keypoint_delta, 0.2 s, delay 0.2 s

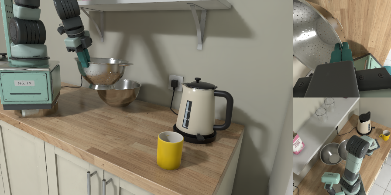R -241 121 870, 17 91 37, -38 41 -83, 6. Camera 391, 1 28 96, 100 -5 0

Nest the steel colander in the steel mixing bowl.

R542495593488502502496497511
